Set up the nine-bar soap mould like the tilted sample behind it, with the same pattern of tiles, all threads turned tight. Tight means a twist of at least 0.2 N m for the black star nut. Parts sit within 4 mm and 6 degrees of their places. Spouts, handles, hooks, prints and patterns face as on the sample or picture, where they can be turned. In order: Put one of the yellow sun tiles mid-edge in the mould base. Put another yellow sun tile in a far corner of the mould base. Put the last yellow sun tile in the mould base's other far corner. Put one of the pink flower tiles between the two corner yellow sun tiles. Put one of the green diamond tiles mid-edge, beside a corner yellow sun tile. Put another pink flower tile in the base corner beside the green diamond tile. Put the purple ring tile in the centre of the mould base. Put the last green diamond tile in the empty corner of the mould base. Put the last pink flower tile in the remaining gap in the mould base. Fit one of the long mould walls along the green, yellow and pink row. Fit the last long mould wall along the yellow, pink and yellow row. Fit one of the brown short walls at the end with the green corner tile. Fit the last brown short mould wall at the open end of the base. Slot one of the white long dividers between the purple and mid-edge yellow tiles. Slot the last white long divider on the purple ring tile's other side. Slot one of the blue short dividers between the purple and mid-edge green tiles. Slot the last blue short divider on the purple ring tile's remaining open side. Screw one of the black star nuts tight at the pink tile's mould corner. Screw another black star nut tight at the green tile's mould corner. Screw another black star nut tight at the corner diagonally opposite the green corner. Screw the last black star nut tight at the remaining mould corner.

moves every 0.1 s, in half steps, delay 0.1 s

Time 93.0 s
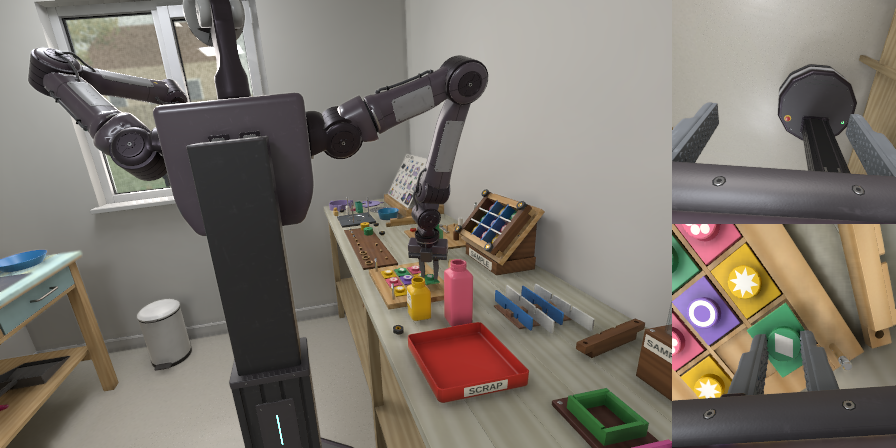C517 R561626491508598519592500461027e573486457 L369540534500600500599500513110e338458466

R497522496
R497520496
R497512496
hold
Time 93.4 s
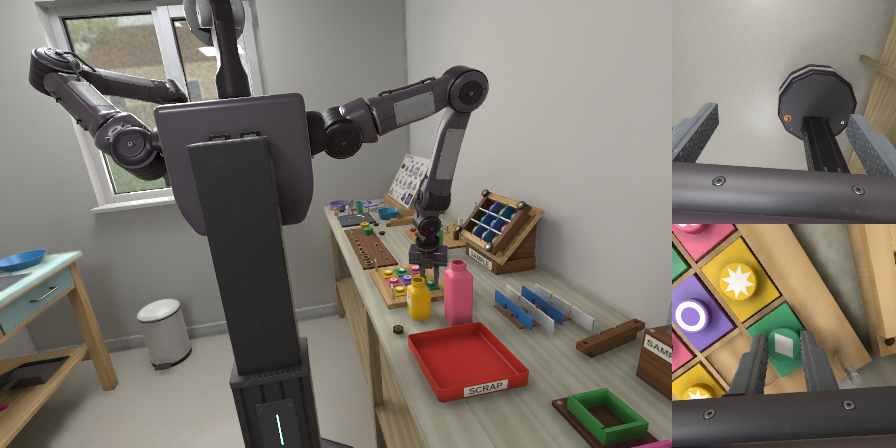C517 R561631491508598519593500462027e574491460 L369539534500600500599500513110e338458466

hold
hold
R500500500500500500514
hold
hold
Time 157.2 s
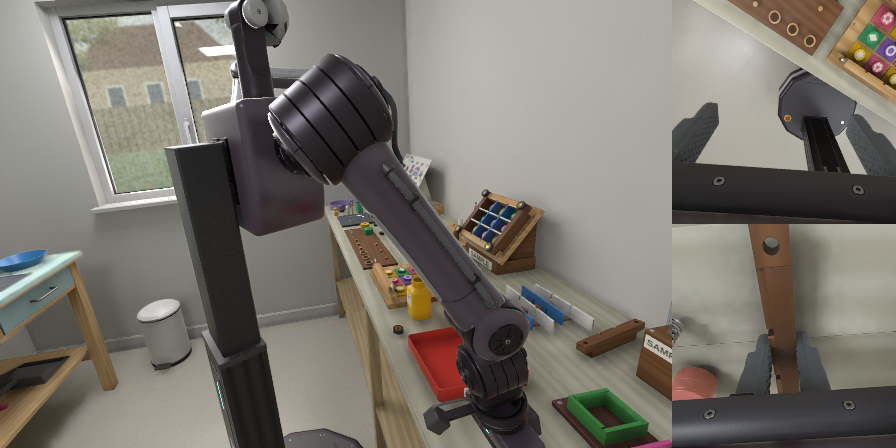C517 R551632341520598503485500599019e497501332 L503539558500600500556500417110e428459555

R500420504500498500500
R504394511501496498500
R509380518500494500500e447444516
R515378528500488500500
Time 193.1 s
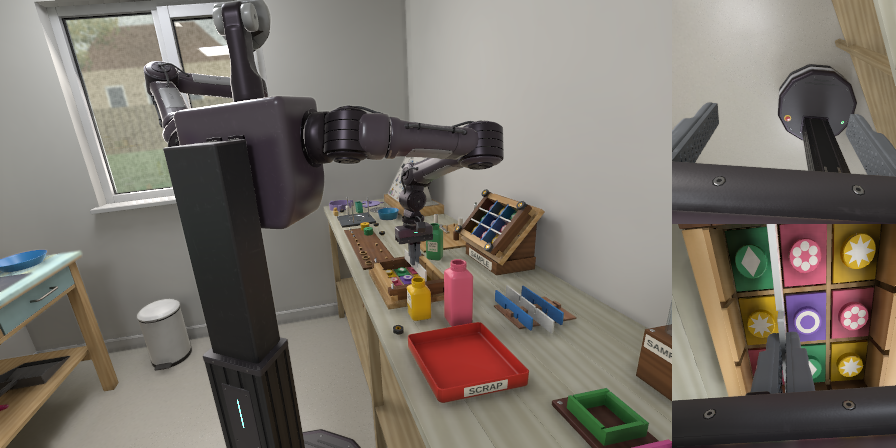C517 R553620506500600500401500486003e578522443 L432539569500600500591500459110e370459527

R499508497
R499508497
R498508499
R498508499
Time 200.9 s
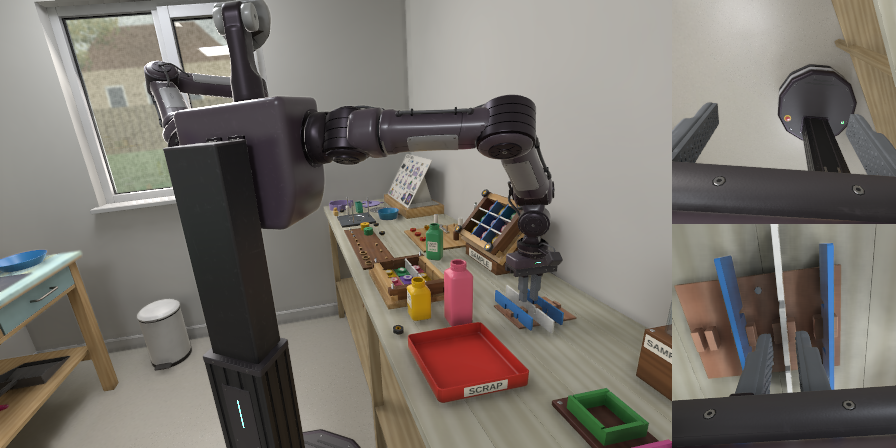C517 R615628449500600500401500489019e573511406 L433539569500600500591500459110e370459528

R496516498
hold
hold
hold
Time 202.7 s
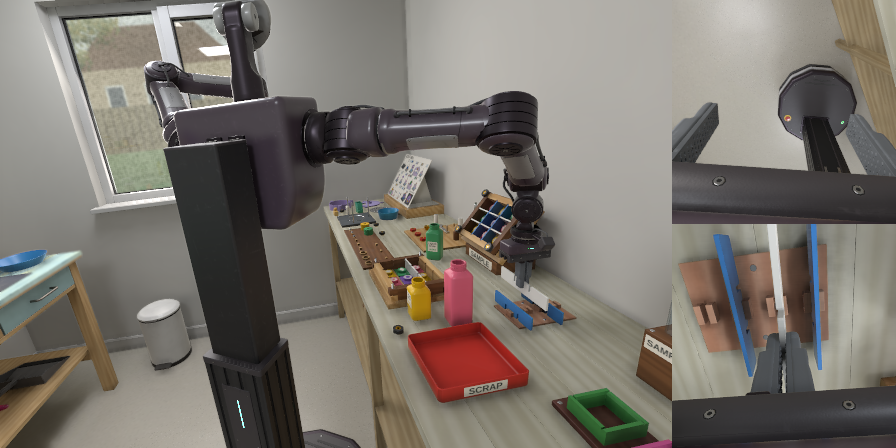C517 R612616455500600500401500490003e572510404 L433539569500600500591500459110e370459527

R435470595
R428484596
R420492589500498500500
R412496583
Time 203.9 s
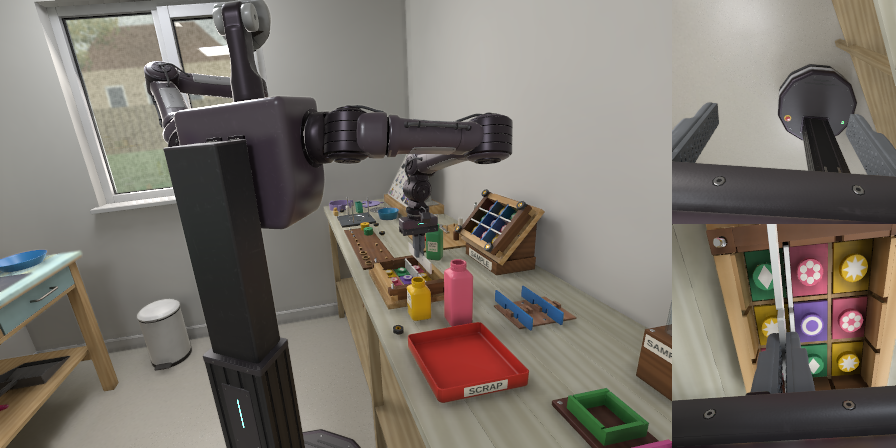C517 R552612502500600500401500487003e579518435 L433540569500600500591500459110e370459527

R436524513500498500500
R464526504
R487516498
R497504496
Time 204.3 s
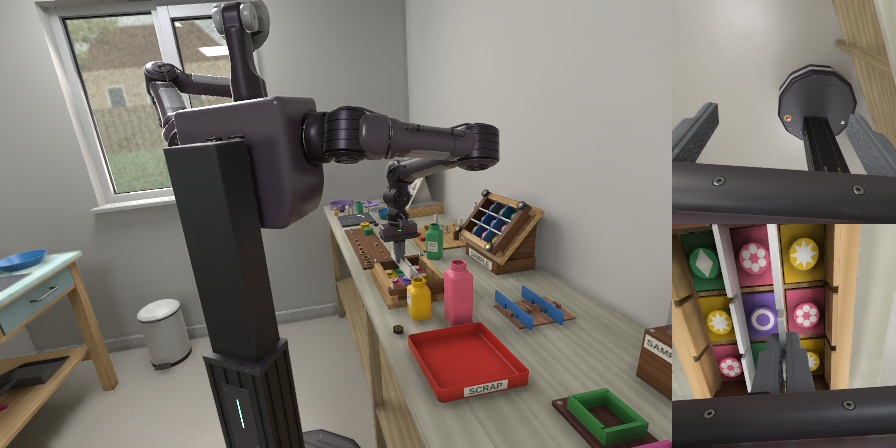C517 R540617504500600500401500486003e577523445 L432540569500600500591500459110e370459527

hold
hold
hold
R500502500
R501504498
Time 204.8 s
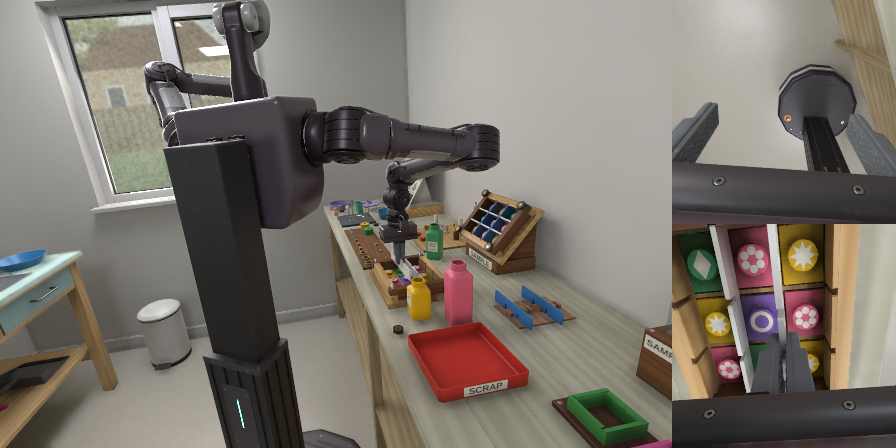C517 R540617504500600500401500486003e577524445 L432539569500600500591500459110e370459527

R499506497
R499508497
R499510497
R499508497e498500508
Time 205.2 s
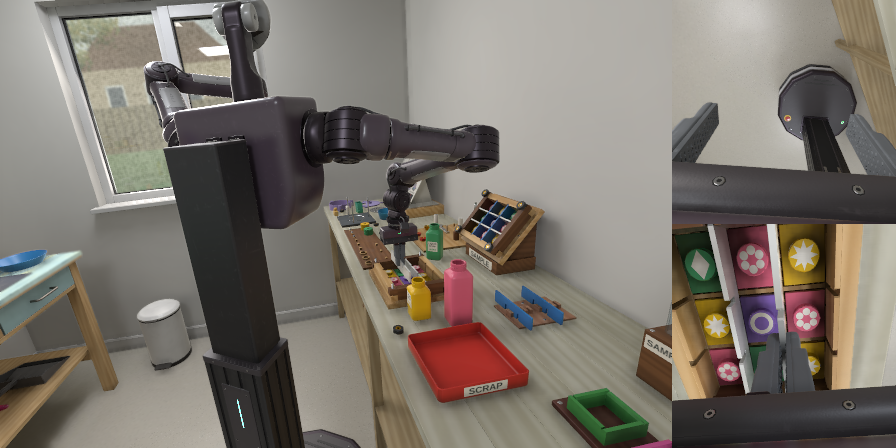C517 R540619504500600500401500486003e577524445 L432539569500600500591500459110e370459527

R498508499e500496509
R498508499
R499510497
R499510497
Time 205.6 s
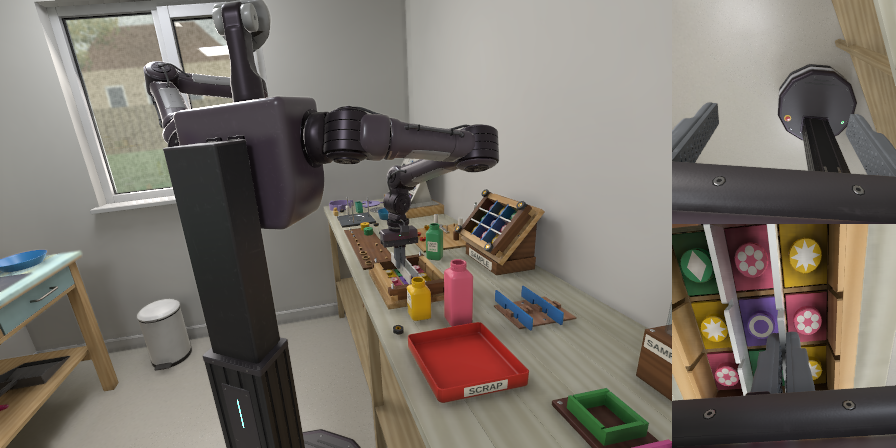C517 R540621504500600500401500486003e577524446 L432540569500600500591500459110e370459527

R498510499
R498508499
R499508497
R499508497
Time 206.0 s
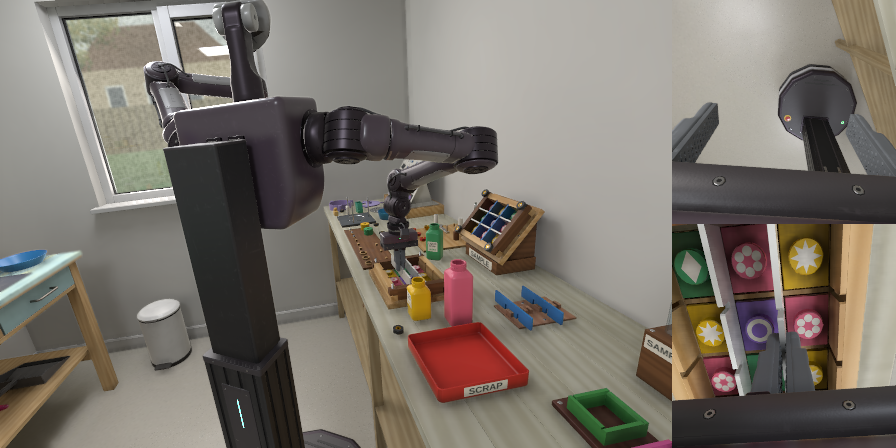C517 R540623504500600500401500486003e577525447 L432539569500600500591500459110e370459527

R499510497
R499510497
R498508499
R498508499
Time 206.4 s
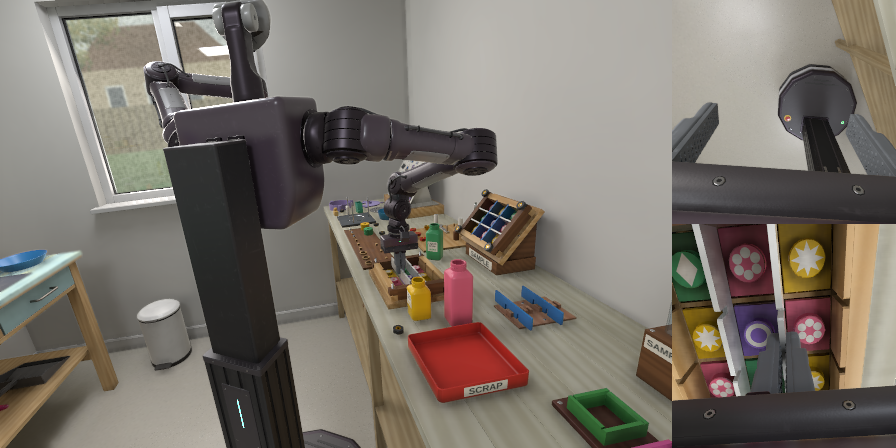C517 R540626504500600500401500486003e576526447 L432539569500600500591500459110e370459527

R499510497
R499510497
R498508499
R498508499
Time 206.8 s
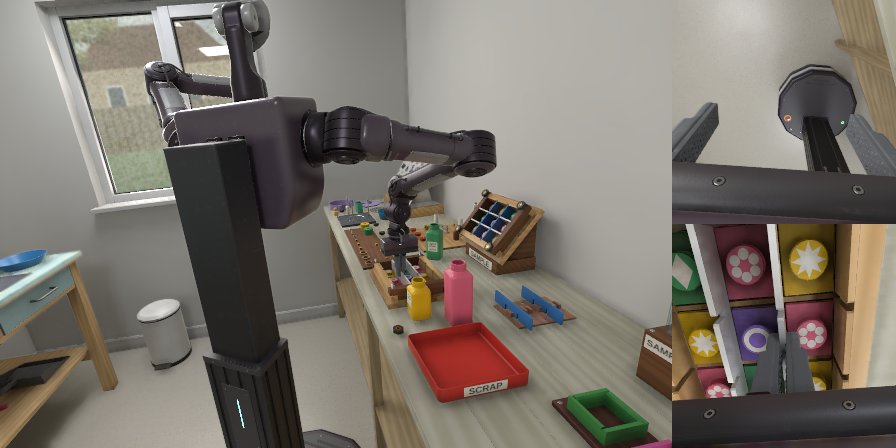C517 R540628504500600500401500486003e576527447 L432539569500600500591500459110e370459527

hold
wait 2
R499500497500500500516
hold
hold
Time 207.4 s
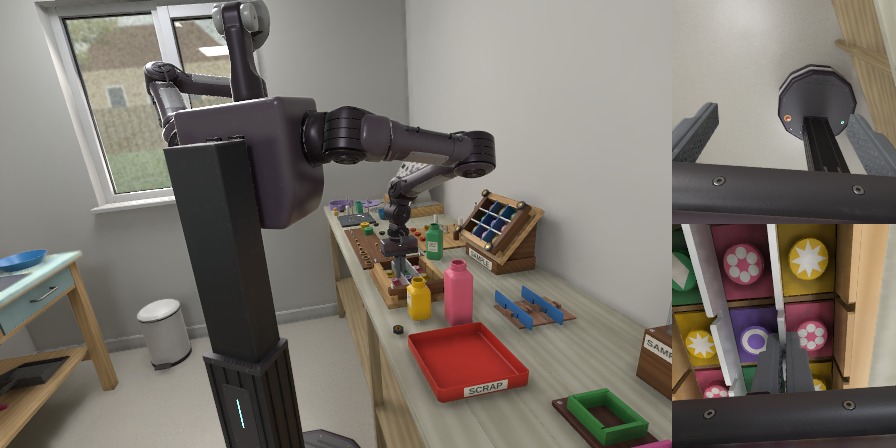C517 R540629504500600500401500486003e576527447 L432540569500600500591500459110e370459527

hold
hold
hold
R500498500
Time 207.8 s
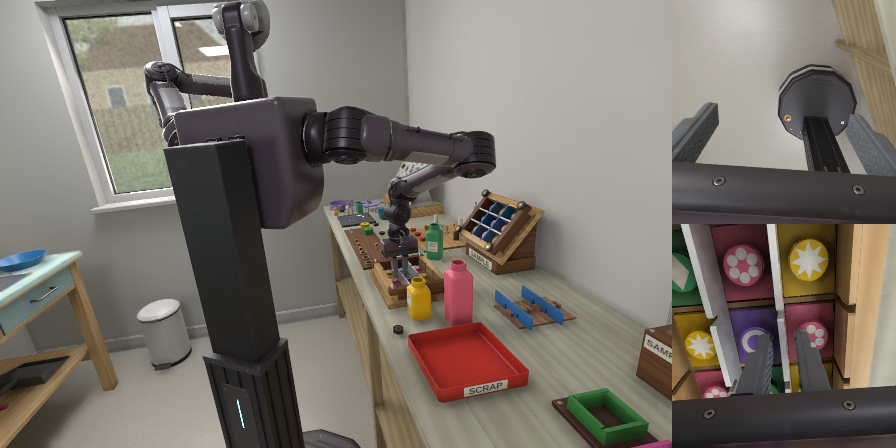C517 R540629504500600500401500486019e576527447 L432539569500600500591500459110e370459527

hold
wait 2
R499478497
R502454496
R512438490
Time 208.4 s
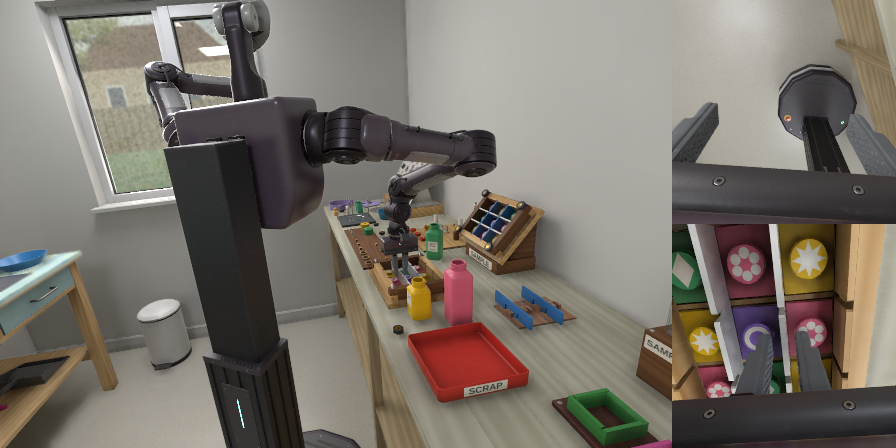C517 R540626504500600500401500486019e576527447 L432540569500600500591500459110e370459527

R529434479
R557446461
R586464444
R599480436
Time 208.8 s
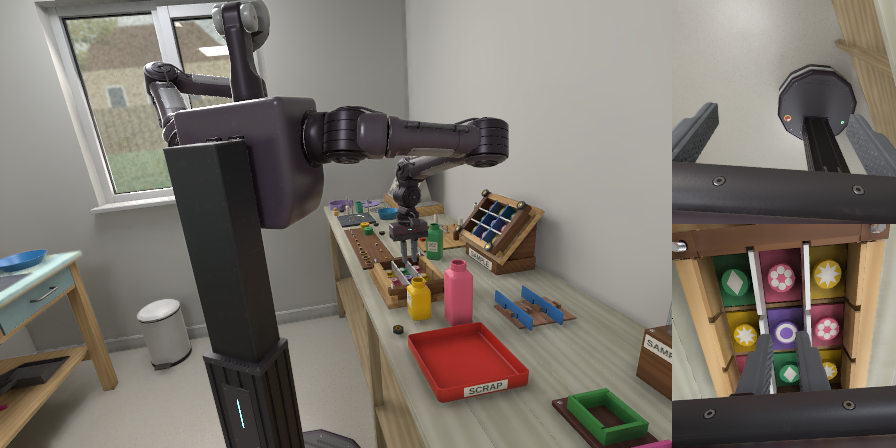C517 R550614498500600500401500486019e578520437 L432540569500600500591500459110e370459527

R603492433
R603498433
R602498435
R602498435
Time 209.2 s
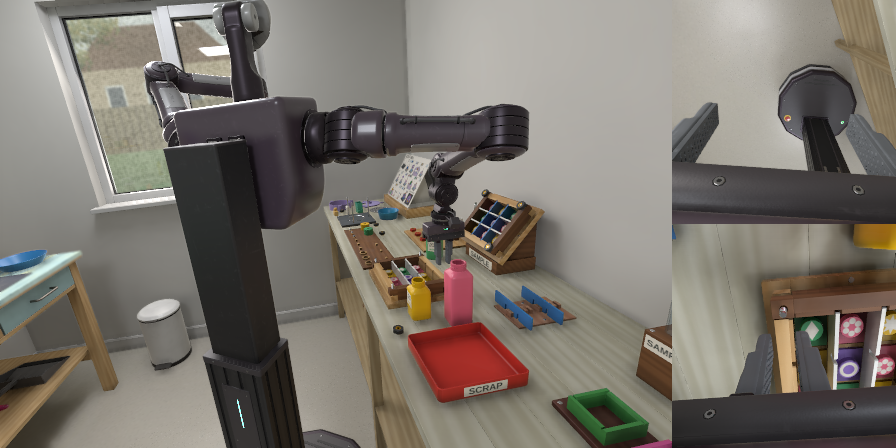C517 R573612484500600500401500486019e577514418 L433539569500600500591500459110e370459527

R602498435
R602498435
R600498434
R600500434
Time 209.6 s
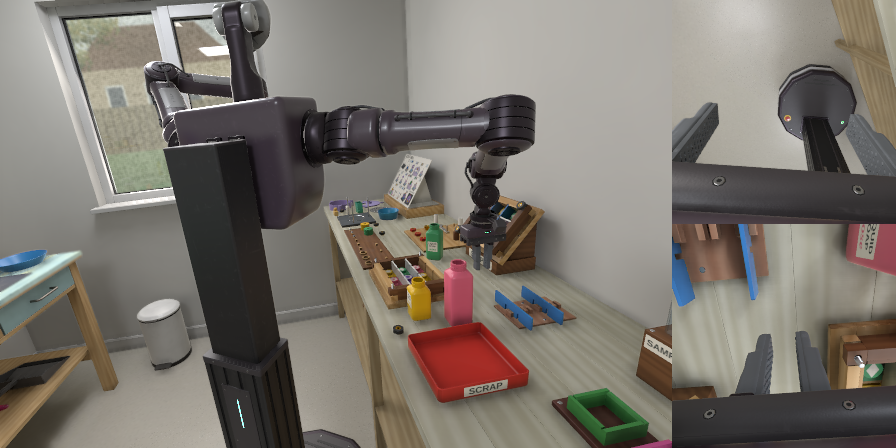C517 R596612470500600500401500486019e574511407 L433539569500600500591500459110e370459527

R599500436
R593502439
R582504447
R559508462
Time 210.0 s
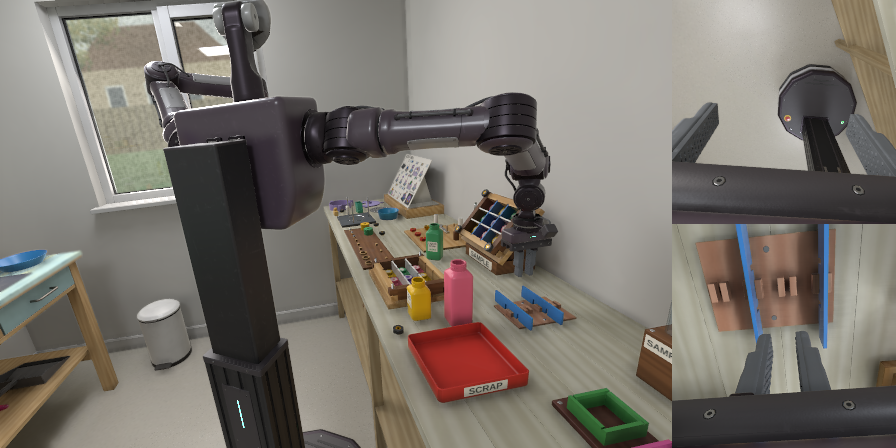C517 R618613456500600500401500486019e573510406 L433539569500600500591500459110e370459527

R535510475
R515504487
R502498496
hold
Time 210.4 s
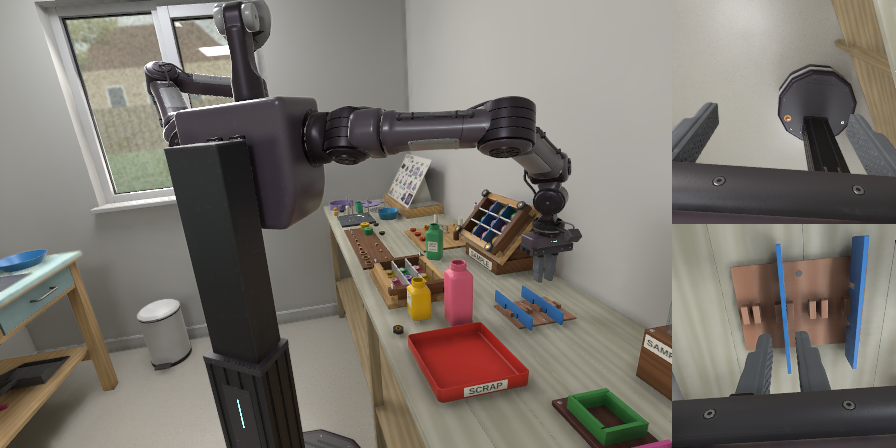C517 R625615451500600500401500486019e574511408 L433539569500600500591500459110e370459527

hold
R496518498
R497540496
R496560498
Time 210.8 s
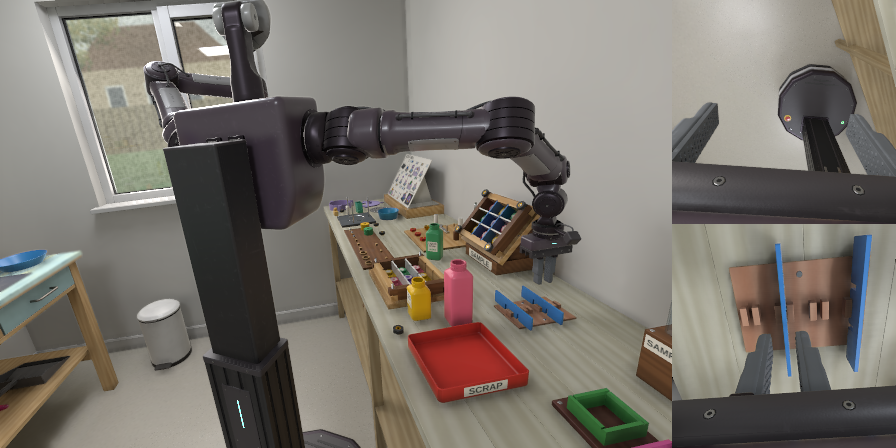C517 R625617451500600500401500486019e574512408 L433539569500600500591500459110e370459527

R496568498
R496558498
R498536499
R496516498
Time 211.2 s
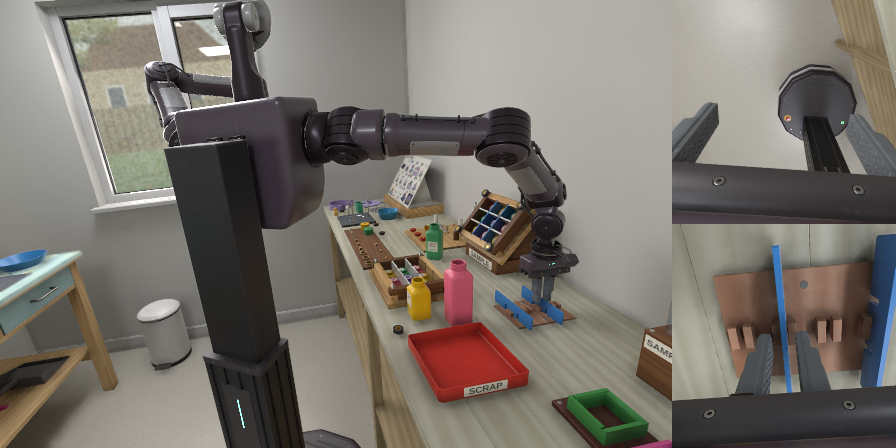C517 R625631451500600500401500486019e576516414 L433539569500600500591500459110e370459527

R496502498
hold
hold
R498498499500500500481
hold
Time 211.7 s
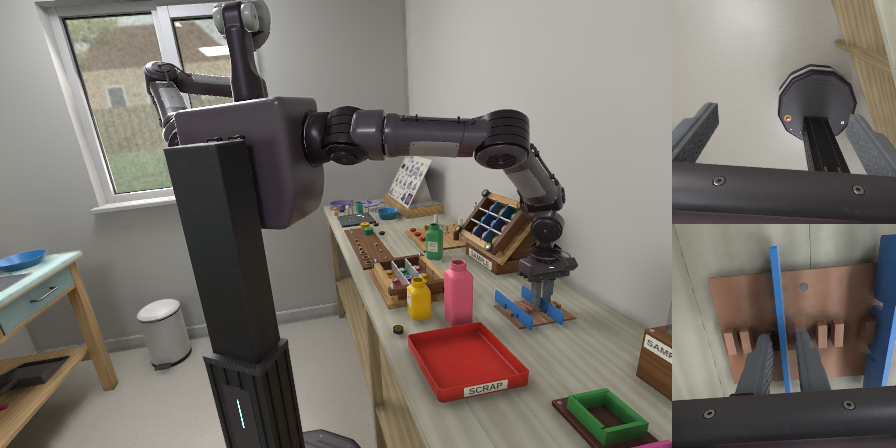C517 R625632451500600500401500486019e576517415 L433539569500600500591500459110e370459527

hold
hold
hold
hold
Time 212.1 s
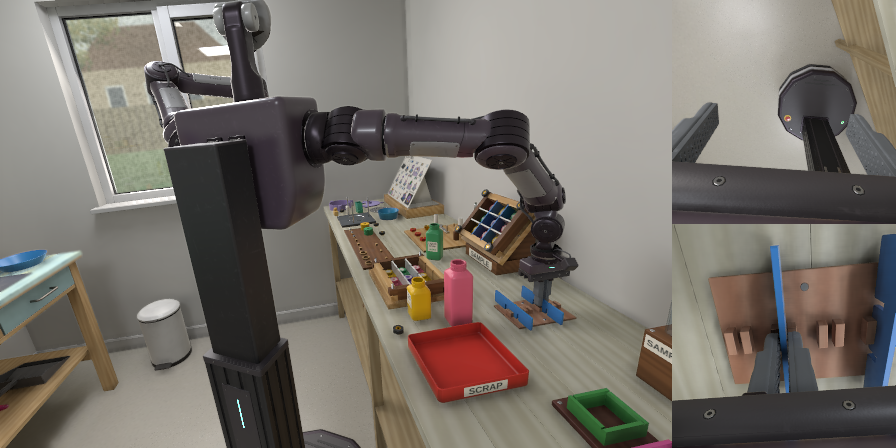C517 R625632451500600500401500486004e576517415 L433539569500600500591500459110e370459527

hold
hold
R496476498
R493454501
R477434515500492500500
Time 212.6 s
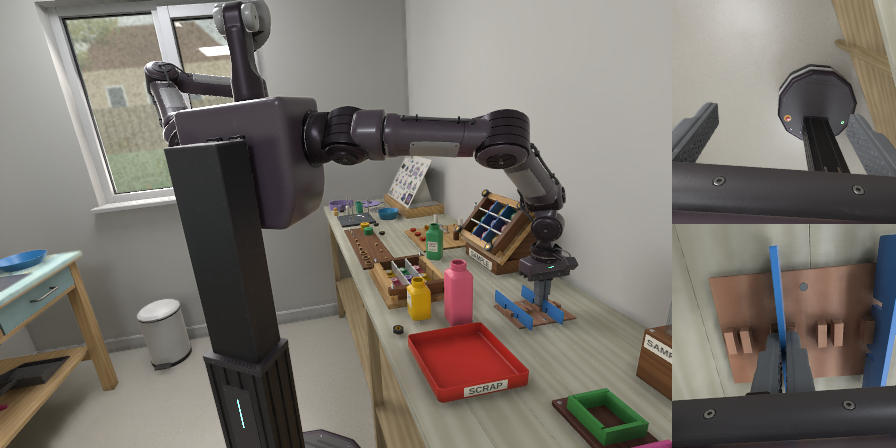C517 R625631451500600500401500486003e576517414 L433539569500600500591500459110e370459527

R454426533500484500500
R430438550500470500500
R414460564499458502500
R406480572499450502500
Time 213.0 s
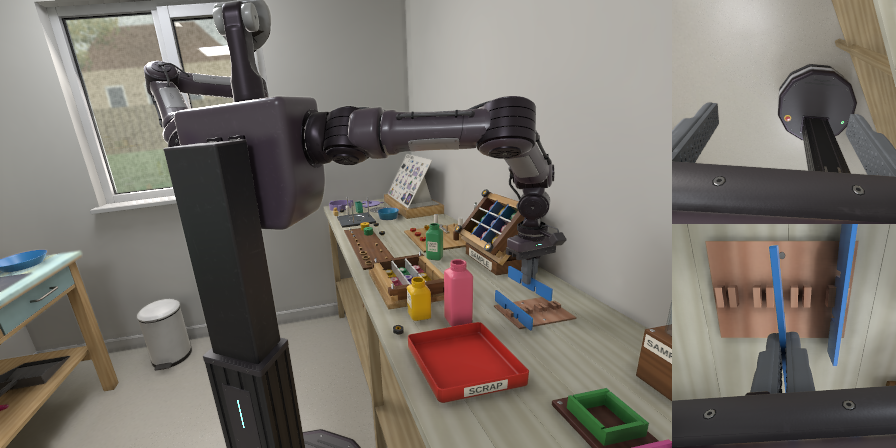C517 R616617458500600500404500474003e574511407 L433539569500600500591500459110e370459527

R403492573500446500500
R402498572500440500500
R403498574500438500500
R402498572500436500500
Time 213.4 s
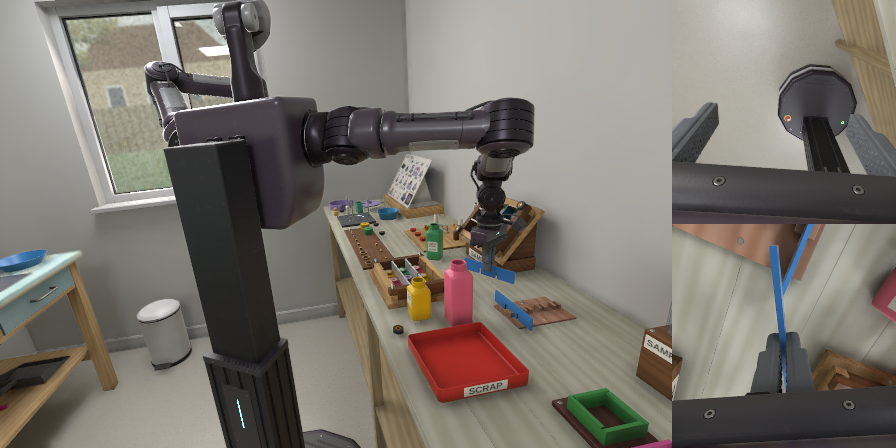C517 R595614474500600500422500437003e575512410 L433540569500600500591500459110e370459528

R401498573502436501500e513522558
R401498573501438503500e513522569
R403498573500438500500e510524579
R403500573500442500500
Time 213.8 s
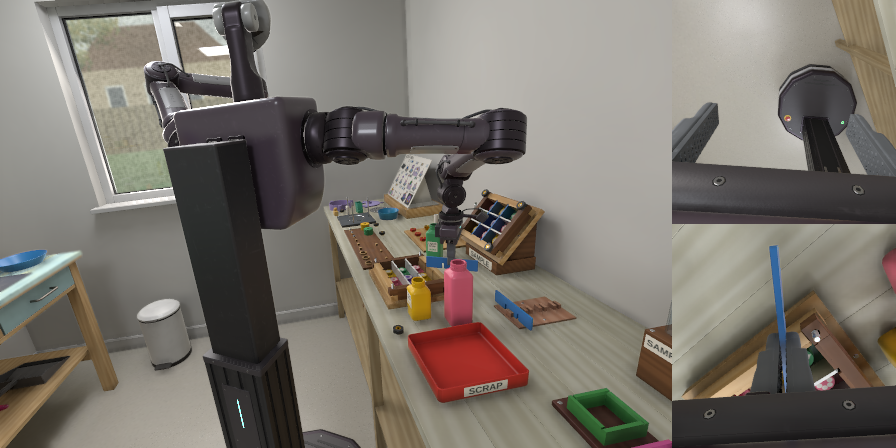C517 R574614490500600500461500408003e578517422 L433539569500600500591500459110e370459527

R403500573500446500500
R411504565500454500500
R420506558502464501500
R442510540502476501500
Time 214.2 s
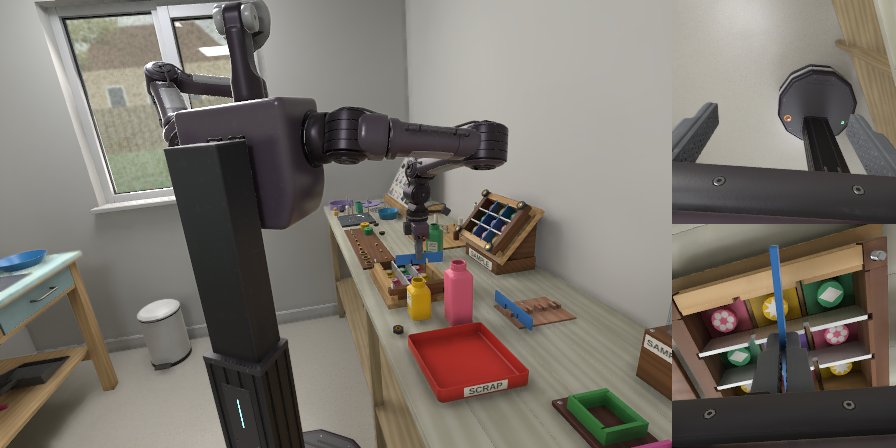C517 R554615506500600500501500400003e578523441 L433539569500600500591500459110e370459527

R464514522500486500500
R485510508
hold
hold
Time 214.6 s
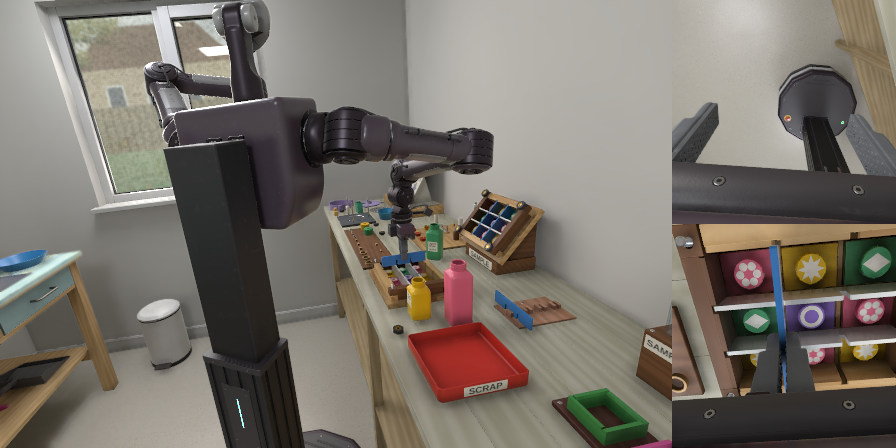C517 R545617513500600500514500401003e576526450 L432540569500600500591500459110e370459527

hold
hold
hold
R498500499
R498502499
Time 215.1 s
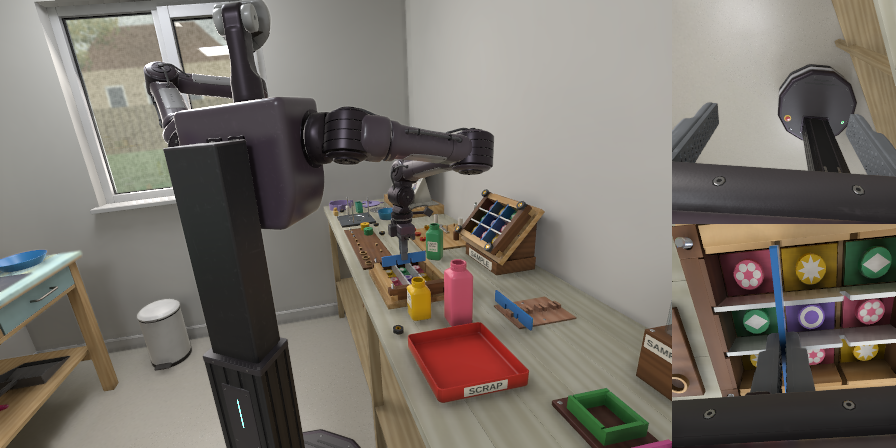C517 R545617513500600500513500401003e576526450 L432539569500600500591500459110e370459527

R499504497
R499508497
R499510497
R498508499
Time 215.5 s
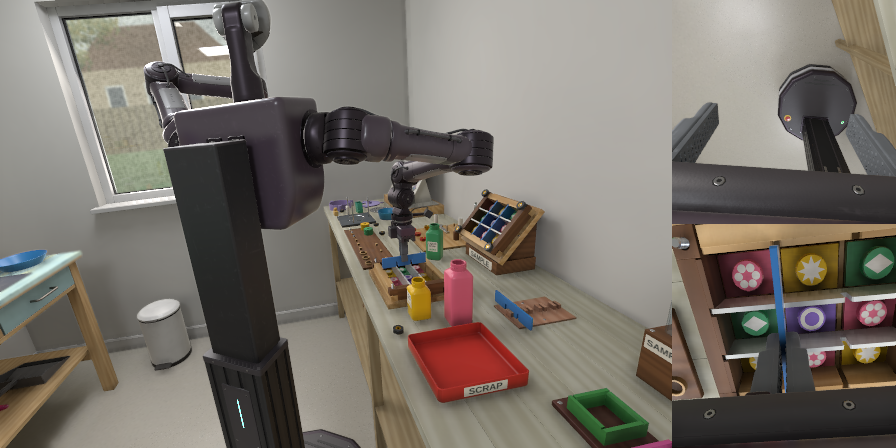C517 R545619513500600500513500401003e576527450 L432539569500600500591500459110e370459527

R500508500
R499510497
R499510497
R499510497
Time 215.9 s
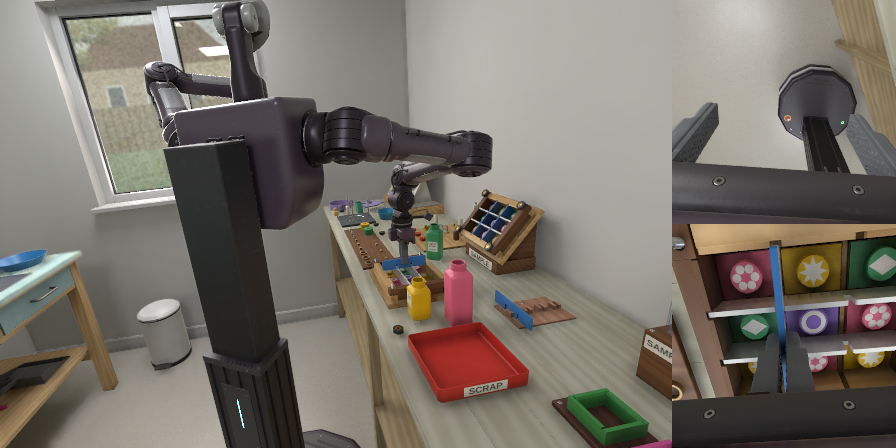C517 R545621513500600500513500401003e575528450 L432539569500600500591500459110e370459527

R498508499
R499508497
R499508497
R501510498
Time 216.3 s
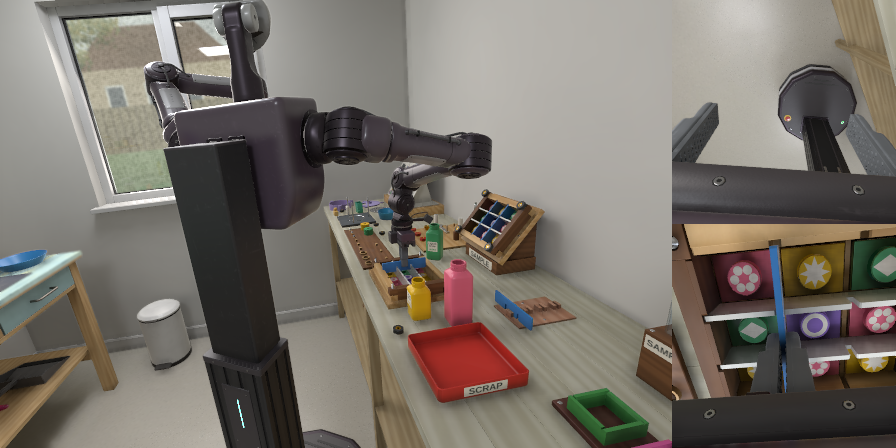C517 R545624513500600500513500401003e575528450 L432540569500600500591500459110e370459527

R500510500
R498508499
R499508497
R499510497
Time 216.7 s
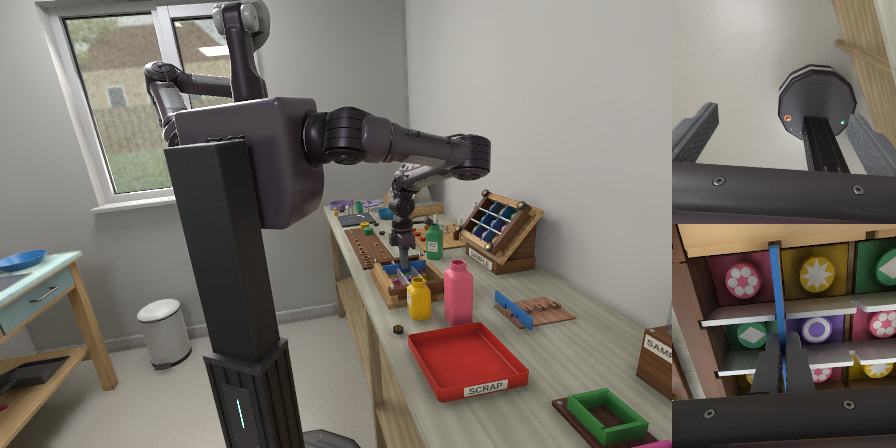C517 R545626513500600500513500401003e575529451 L432539569500600500591500459110e370459527

R499510497
R498508499
R498508499
R498508499
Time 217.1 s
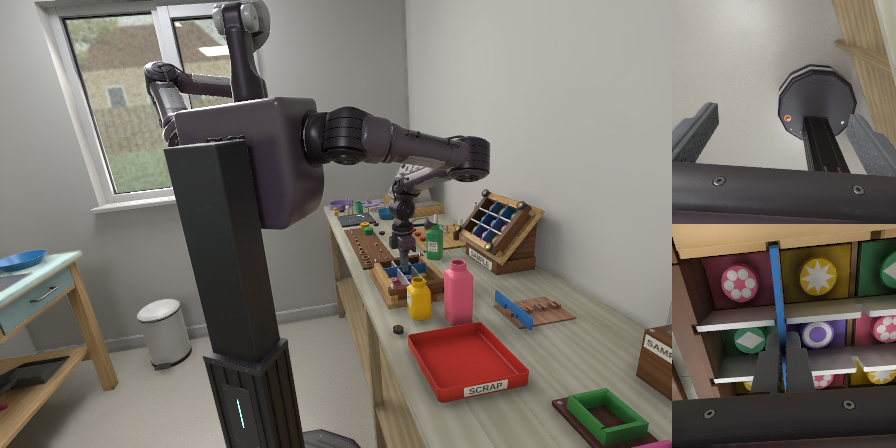C517 R545628513500600500513500401003e574530451 L432539569500600500591500459110e370459527

R498506499
hold
R499502497
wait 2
R499500497500500500515
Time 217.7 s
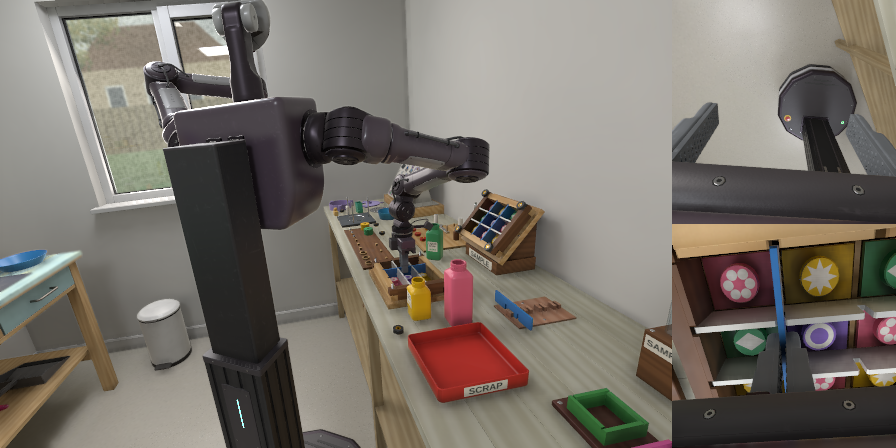C517 R545629513500600500513500401003e574531451 L432540569500600500591500459110e370459527

hold
hold
hold
hold
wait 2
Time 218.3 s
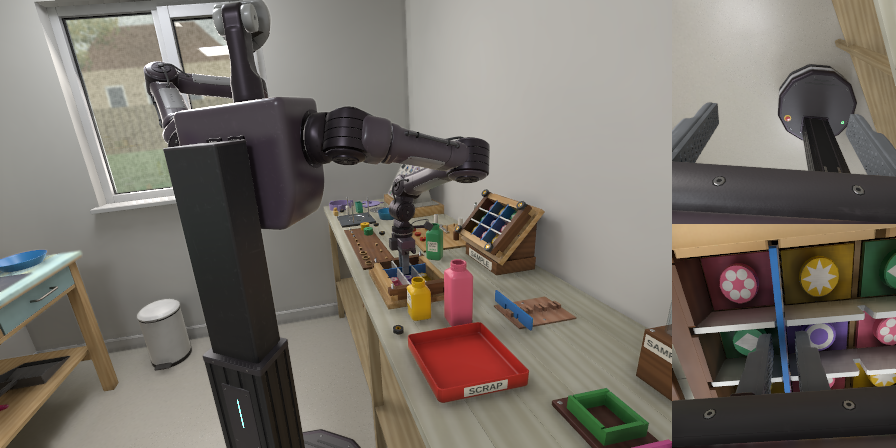C517 R545629513500600500513500401018e574531451 L432540569500600500591500459110e370459527

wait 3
R499498497
hold
R501498498
hold
hold
R499476497
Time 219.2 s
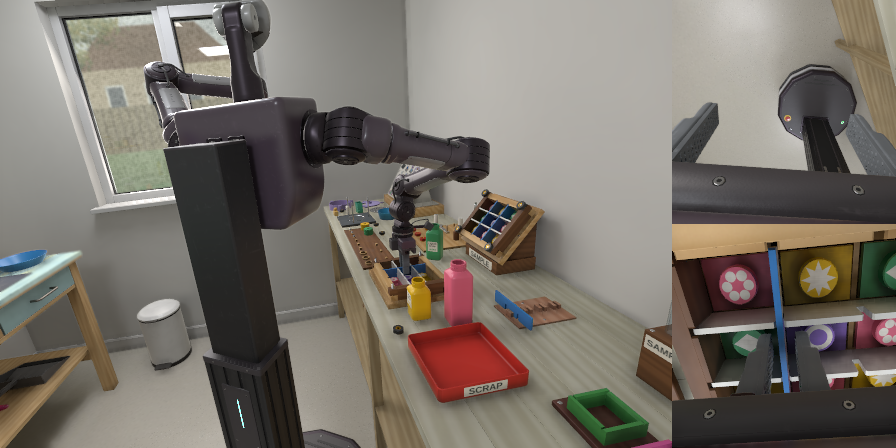C517 R545629513500600500513500401018e574531451 L432539569500600500591500459110e370459527

R500452496e507474499
R509432487500504500500e512466486
R523424471500514500500e515460465
R547436445500530500500e518450437
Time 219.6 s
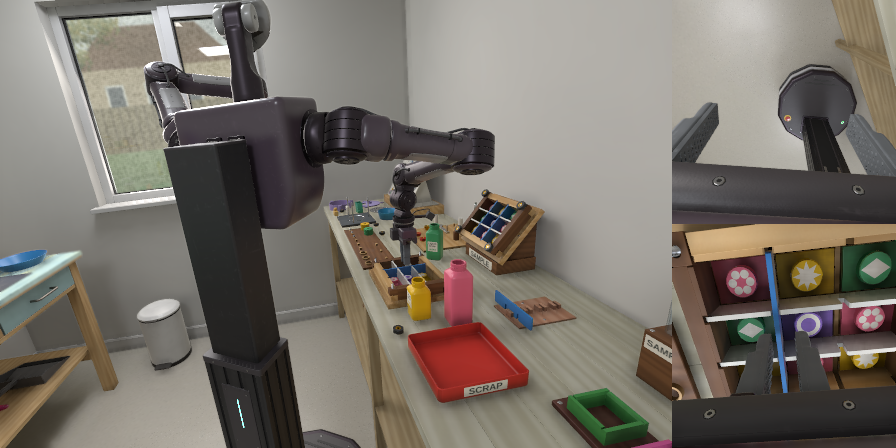C517 R547618511500600500511500401018e576526449 L432540569500600500591500459110e370459527

R571458421500546500500
R581478409500558500500
R585490406499566502500
R584496408500572500500
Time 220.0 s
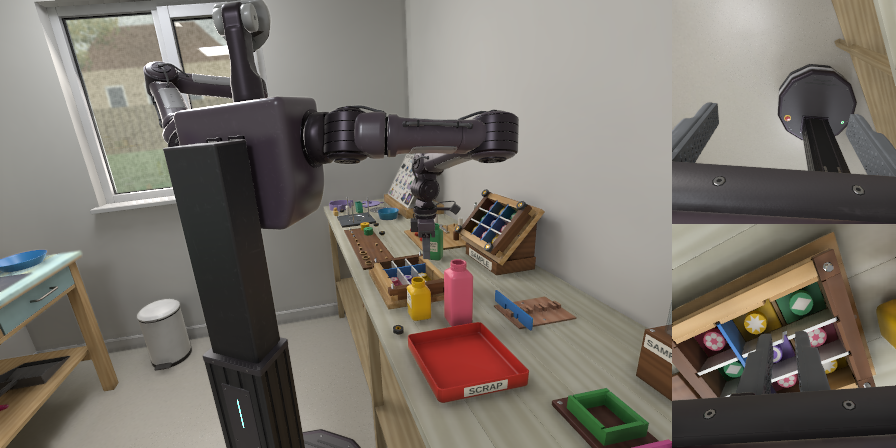C517 R562610494500600500474500403018e579517429 L432539569500600500591500459110e370459527

R581500409498576499500
R581498409498576499500
R581498409500574500500
R581500409500572500500
